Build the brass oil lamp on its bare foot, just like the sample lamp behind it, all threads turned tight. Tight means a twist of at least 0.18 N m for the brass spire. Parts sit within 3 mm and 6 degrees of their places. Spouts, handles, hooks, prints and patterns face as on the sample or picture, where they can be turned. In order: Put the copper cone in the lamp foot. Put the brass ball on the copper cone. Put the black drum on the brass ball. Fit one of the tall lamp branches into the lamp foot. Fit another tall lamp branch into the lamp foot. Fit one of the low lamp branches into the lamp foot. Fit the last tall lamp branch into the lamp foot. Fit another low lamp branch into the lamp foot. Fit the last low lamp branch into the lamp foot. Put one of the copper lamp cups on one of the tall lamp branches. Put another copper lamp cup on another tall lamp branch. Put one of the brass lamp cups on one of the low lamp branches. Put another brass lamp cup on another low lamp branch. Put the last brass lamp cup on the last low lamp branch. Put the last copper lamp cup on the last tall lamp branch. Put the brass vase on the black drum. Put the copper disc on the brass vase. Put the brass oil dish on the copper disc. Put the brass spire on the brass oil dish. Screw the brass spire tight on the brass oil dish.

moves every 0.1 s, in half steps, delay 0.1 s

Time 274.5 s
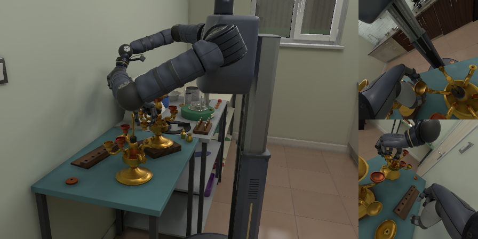C519 R429596609500600500469500405024t515519624i515574625m506544574r490540566l479540559e500525669 L468616553499600499400499494034t515480624i524431626m507431626r490457556l478458551e464565481

L506536502
L502528500
L502516500
hold
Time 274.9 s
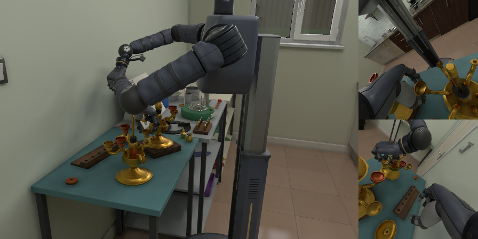C519 R429596609500600500469500405024t515519624i515574625m506544574r490540566l479540559e500525669 L469622553500600499400500495034t515480624i524431626m507431626r490457556l478458551e466568482

hold
hold
L498502500502500502500
L496504502
L498504502502500502500
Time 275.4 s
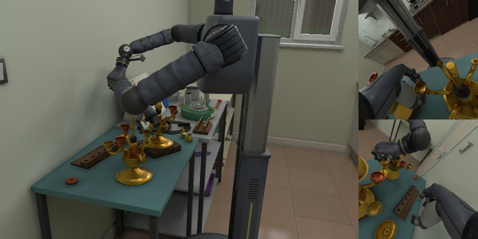C519 R429596609500600500469500405024t515519624i515574625m506544574r490540566l479540559e500525669 L468623553499600500400499495034t515480624i524431626m507431626r490457556l478458551e466568482

L500504500
L502508498
L502512498
L500514500
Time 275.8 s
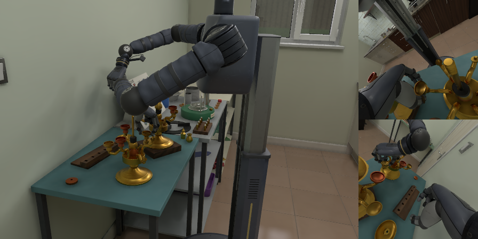C519 R429596609500600500469500405024t515519624i515574625m506544574r490540566l479540559e500525669 L468624554498600501400498495034t515480624i524431626m507431626r490457556l478458551e466569482

L500514500
Lt501484497i500509498m499506498
L500502500
L500500500
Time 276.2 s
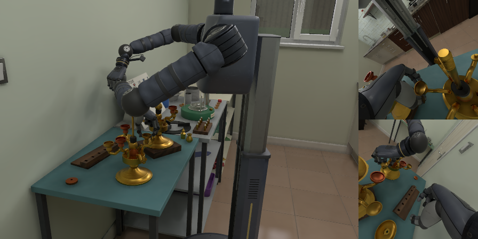C519 R429596609500600500469500405024t515519624i515574625m506544574r490540566l479540559e500525669 L468626554498600501400498495034t515480624i524431626m506431626r490457556l478458551e467569482

hold
Ri500501500
Rt500497501i501505501m500500504
Rt499487502i502512502m499505523
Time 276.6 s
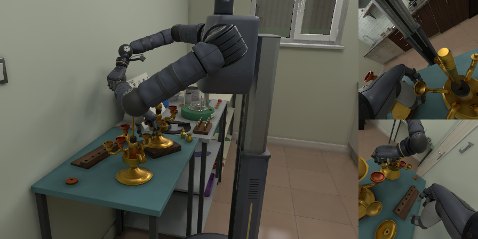C519 R429596609500600500469500405026t515518624i515576626m506544575r490540566l479540559e500525669 L468627554498600501400498495034t514480624i525431626m506431626r490457556l478458551e467569482

Rt500477501i506524501m498528544
Rt500476498i506524498m498551542
Rt500482497i506516497m499548524
Rm503535506
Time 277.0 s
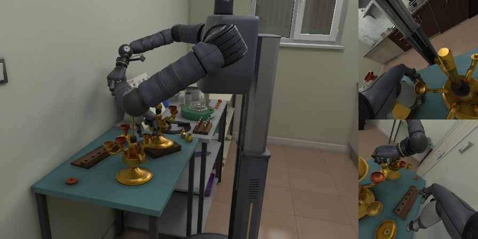C519 R429596609500600500469500405094t515490624i522603625m504594625r490540566l479540559e500525669 L468627554498600501400498495034t514480624i525431626m506431626r490457556l478458551e467569482

Ri502504499m502517501
Rm502508500
R500502502500502500500t500504501i500496501m501495500 Lt502488498i498507498m500504498
R500510510500508502500t500512502i500487501m500489500 Lt501496500i499502500m500502500
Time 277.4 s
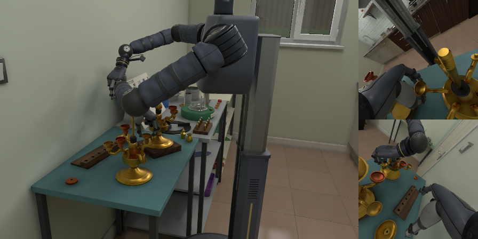C519 R429596609500600500469500405096t515489623i523603625m506604626r490540566l479540559e500525669 L468627554498600501400498495034t514480624i525431626m506431626r490457556l478458551e467569482

R500522522502518504500t500515501m500489500 L500498500t500501500i500499500m500499500
R502534534504528506500t500512500i500493499m500489500 L500486500t500502500i501498500m500498500
R502540542504534508500t500509500i500492499m500489500 L500470500t500503500i500497500m500497500
R500544544504538508500t500510500i500490500m500488500 L494452494500494500500t500504500i500496500m500496500
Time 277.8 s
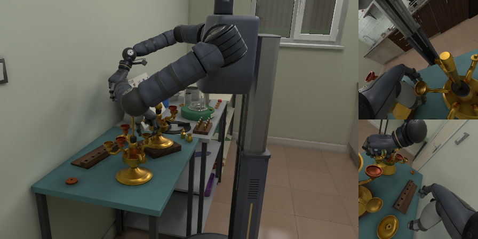C519 R429603616496600502452500412068t515505625i523589626m506588626r490540566l479540559e505526671 L468623554498600501400498495039t514482625i525428626m506429626r490457556l478458551e466568482

R500544544504538508500t500505500i500496500m500495500 L488438486500488500500t500505500i499491500m500491500r500502503l501502502e484474476
R498544544506538508500t500503500i500496500m500496500 L478422478500480500500t500502500r500501503l500501503e482466462
R498546544508538506500i500499500 L472412470500472498500i499496499r500502506l500502505e485466454
R498546542508536506500t500505500i500497500m500496499r500500498l500500499 L468410460500468498500r500501505l500501504
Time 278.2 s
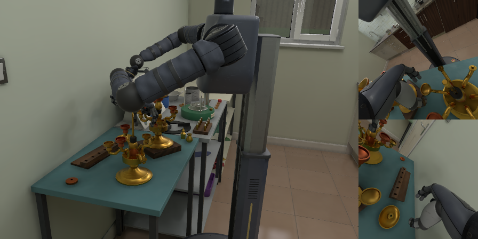C519 R428614627492599509427501432055t515511625i523582626m506581626r490540566l479540559e509527673 L463605548498600501402498478051t514486625i524420626m506420626r490459561l478460556e463562474

R500544544506538506500t500500499i500499500m500499500r501500500l500499500 L467416454500466498500t501500500r500500504l500500502
R500544544506538506500t500506499i500496499m500497499r500500499l500500499 L467428450500464498500r500500502l501500502
R498544544508538506500t500499500i500499500m500501500r500500501l500500501 L465438446498464500500r500500502
R496544544510538506500 L467452440498464500500
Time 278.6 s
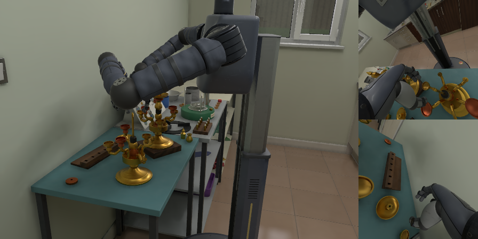C519 R428622636492599515413500451049t515515624i523579625m506579625r490540565l478539559e510530673 L457591539499600500410499456051t515486625i524420625m506420626r490459564l479460558e463556461

R495544546510538504500 L467464438500462498500i500501500r500500502l500500502
R495544546510538504500m500501500 L467478434500462498500
R496544544510538504500 L467490430500462500500
R496544544508538502500 L469500428500464500500e535490428
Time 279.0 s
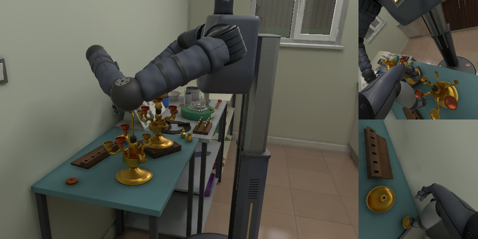C519 R427633647495597525402500481053t515513624i523580626m506581625r490540566l478539560e509536672 L449586523499600500429499430050t515486625i524421625m506420626r490459566l478461560e468554445

R496544542508538502500 L469510426500464500500e539492430
R496544544510538502500 L469520424500464500500e545498434
R496546544510538500500 L469528422500464498500e549502439
R498548540508534500500 L469536420500464498500
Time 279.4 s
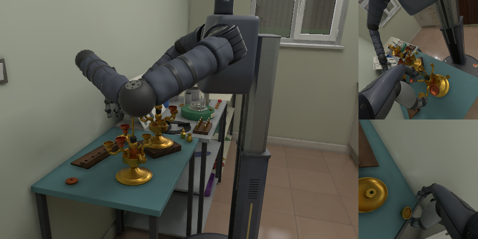C519 R426642656502595530400500506053t515513624i523580626m506581625r490540566l478539560e504543668 L443589508500600500447500415050t515486625i524421625m506420626r490459566l478460560e477553431

R498552534508530500500e466532476 L471544420500464500500
R498546522506520498500 L473546422500466502500
R498536510 L477546428500470500500
R502522504502502500500 L483538446500476500500
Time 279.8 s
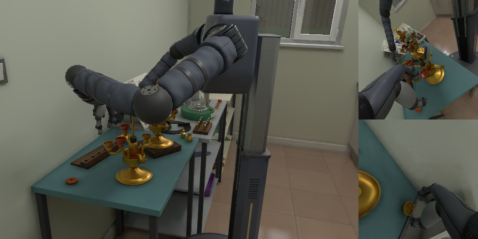C519 R426652661507594533402500521053t515513624i523580626m506581625r490540566l478539560e499549664 L437599491500600500470500405050t515486625i524421625m506420626r490459566l478460560e488554422

L488526466500484500500
R500500500 L496512484
hold
hold
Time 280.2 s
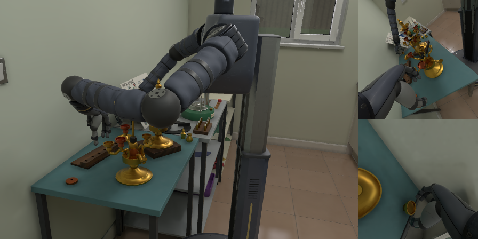C519 R426653661507594534402500521053t515513624i523580626m506581625r490540566l478539560e499550664 L435603487500600500477500403050t515486625i524421625m506420626r490459566l478460560e491554420

hold
L500500500
R500498498
hold
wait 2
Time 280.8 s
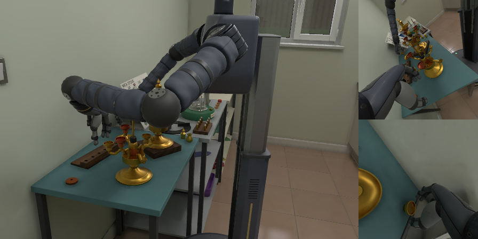C519 R426653661507594534402500521053t515513624i523580626m506581625r490540566l478539560e499550664 L435603487500600500477500403050t515486625i524421625m506420626r490459566l478460560e491554420

R500506500498500500500
R500514500
R500520500
R500522502
R500520500
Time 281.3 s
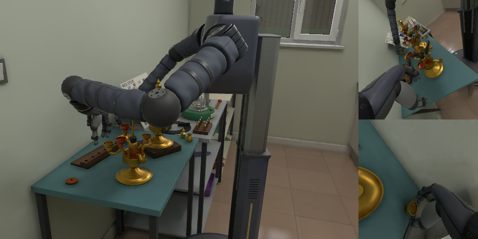C519 R426656661507594533402500521053t515513624i523580626m506581625r490540566l478539560e498552662 L435603487500600500477500403050t515486625i524421625m506420626r490459566l478460560e491554420

R500516500
R500508500
hold
hold
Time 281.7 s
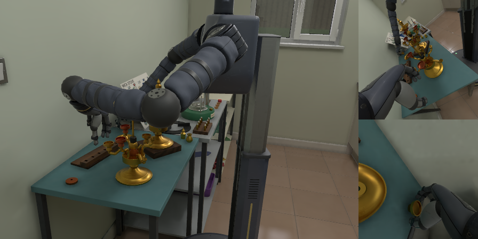C519 R426658661507594533402500521053t515513624i523580626m506581625r490540566l478539560e497554661 L435603487500600500477500403050t515486625i524421625m506420626r490459566l478460560e491554420

Rt500504500i500496500m500496500
Rt500505500i500495500m500495500
Rt500505500i500495500m500495500
Rt500504500i500494500m500495500
Rt500504500i500494500m500495500
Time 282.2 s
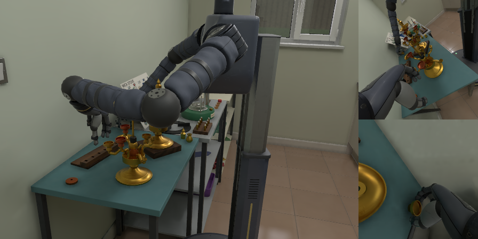C519 R426658661507594533402500521043t515517624i523575626m506575625r490540566l478539560e497554661 L435603487500600500477500403050t515486625i524421625m506420626r490459566l478460560e491554420

Rt500504500i500494500m500495500
Rt500499500i500499500m500495500
Rt500501500i500498500m500499500
Rt501508499i500496499m500499499r500500499l501500499
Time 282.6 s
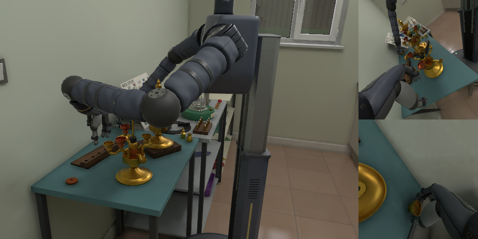C519 R426658661507594533402500521038t515518625i523571626m506570626r490540566l478539560e497554661 L435603487500600500477500403050t515486625i524421625m506420626r490459566l478460560e491554420

Rt501514498i500493499m500497499r500500497l501500497
Rt501512498i500494499
Rt501512498i499493499m500495499r500500497l501500497
Ri499492498r500500497
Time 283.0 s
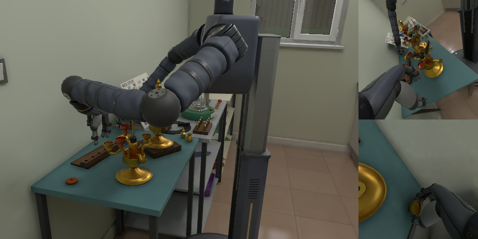C519 R426658661507594533402500521035t515520624i524570626m506571625r490540563l479539557e497554661 L435603487500600500477500403050t515486625i524421625m506420626r490459566l478460560e491554420

Rr500500497l500500498
Rr500500497l500500498
R500498500
R500486500r500501497l500501498
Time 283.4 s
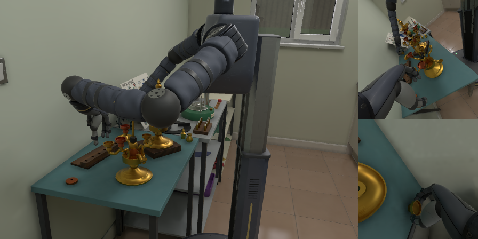C519 R426658661507594533402500521035t515520625i524570626m506570625r490540560l479539554e497554661 L435603487500600500477500403050t515486625i524421625m506420626r490459566l478460560e491554420

R500470498
R502454486
R504446470t502512498r499501498l500501498
R509442446500498500500t502514497i498492498m500495498
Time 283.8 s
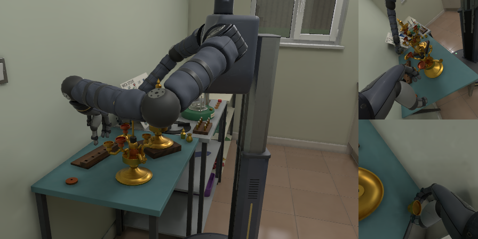C519 R426651659507594533402500521035t515520625i524570626m506570625r490541558l479540553e500549665 L435603487500600500477500403050t515486625i524421625m506420626r490459566l478460560e490554420

R511442426500496500500t502515497i498491498m500494498r500501499e500476508
R513442414t502516497r500502499
R513440412500496498500
R515440412500496498500
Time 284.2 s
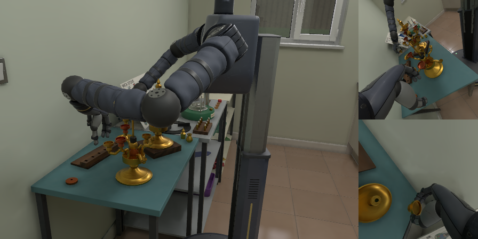C519 R429639643506594533402500519034t515520624i524570626m506570625r490542556l478541551e499545666 L435603487500600500477500403050t515486625i524421625m506420626r490459566l478460560e490554420

R515440412500496500500
R515440410500494500500
R515442410e468496484
R515442410500496498500e460496480
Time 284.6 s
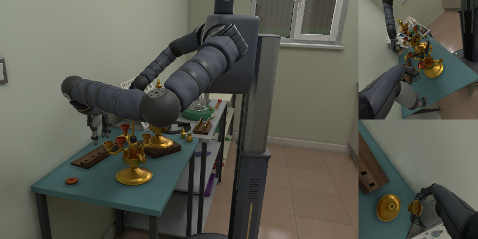C519 R432626624505594534401500515034t515520625i524570626m506570625r490543556l478541551e495544664 L435603487500600500477500403050t515486625i524421625m506420626r490459566l478460560e490554420

R513442410500494500500e458500476
R515442410500494500500e456504470
R515442410500494500500e450504461
R517442410500492498500e446504455
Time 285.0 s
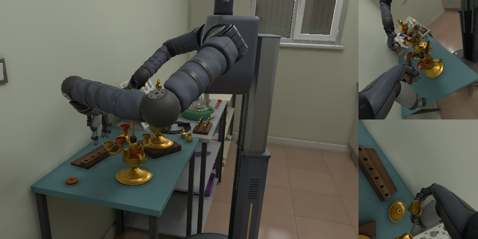C519 R436612602503594534401500511034t515520625i524570626m506570625r490543556l478541551e486545657 L435603487500600500477500403050t515486625i524421625m506420626r490459566l478460560e490554420

R517442408500492498500e443504447
R517444408502492500500e441504441
R517444408500492500500e441500435
R517444408500492500500e441498429
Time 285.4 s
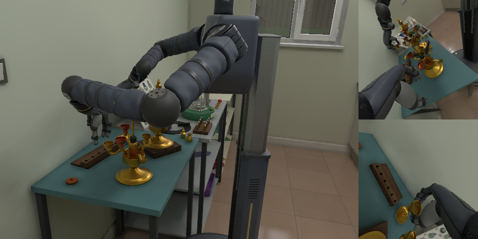C519 R439600583501594534400500504034t515520625i524570626m506570625r490543556l478541551e473545645 L435603487500600500477500403050t515486625i524421625m506420626r490459566l478460560e490554420

R519444410500490500500e443492423
R521446408500490500500e443482419
R521448408500488500500e447476413
R521448406500486500500e453476411
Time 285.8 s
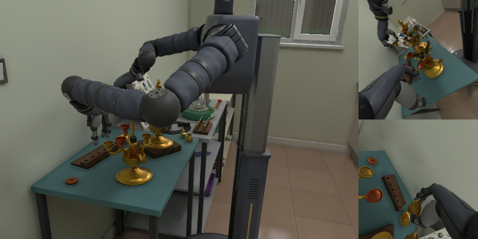C519 R443589566499594534400499498034t515520625i524570626m506570625r490543556l478541551e461542628 L435603487500600500477500403050t515486625i524421625m506420626r490459566l478460560e490555420

R523450406500484498500e459468408
R527456404500480498500e465460408
R531466404500478500500e473464408
R535486404500478500500e483482404
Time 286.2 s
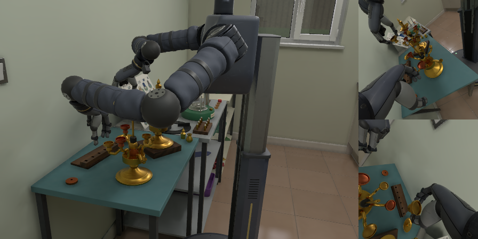C519 R448579545495594534401500485034t515520625i524570626m506570625r490543556l478541551e454535608 L435603487500600500477500403050t515486625i524421625m506420626r490459566l478460560e490554420

R541508404500478500500e491502406
R543534412500482500500
R541556422500486500500
R541574436500492500500
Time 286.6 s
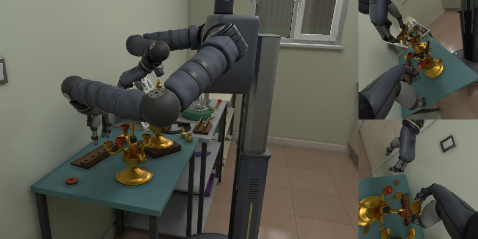C519 R457585524489593534405500470034t515520625i524570626m506570625r490543556l478541551e453538589 L435603487500600500477500403050t515486625i524421625m506420626r490459566l478460560e490554420

R539584446500496502500e525576442
R537590454e538606456
R534592460e550614469
R532590468e558608481
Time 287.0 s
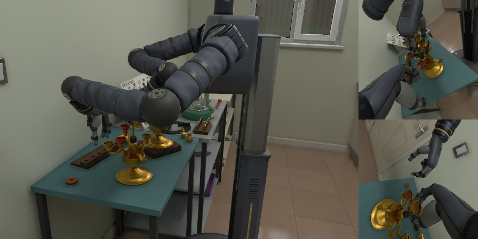C519 R465604513488593534405500468034t515520625i524570626m506570625r490543556l478541551e461558578 L435603487500600500477500403050t515486625i524421625m506420626r490459566l478460560e490555420

R528584476500502500500e560598489
R520568486e552576497
R510552492e540554502
R502538498e528536506
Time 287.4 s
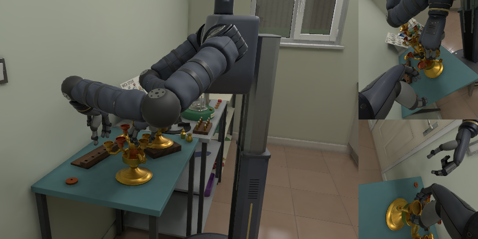C519 R470618509489593535405500469034t515520625i524570626m506570625r490543556l478541551e472575576 L435603487500600500477500403050t515486625i524421625m506420626r490459566l478460560e491554420

R500530500t501511498i499493498m500496499l500501500e518524508
R500516502
Rt501512498
Rt501514497i499492498m500495498
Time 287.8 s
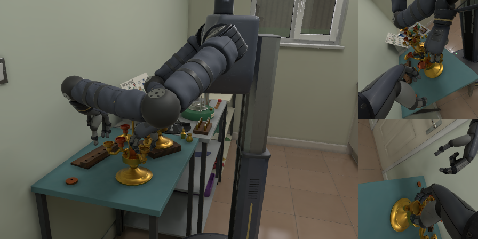C519 R470623509489593535405500469035t515520624i524570625m506570625r490543556l478542551e474578578 L435603487500600500477500403050t515486625i524421625m506420626r490459566l478460560e490555420

Rt501515497i499491498m500494498
Rt501516497
R502500500496502500500e506508506
R502500502494502498500e510514510
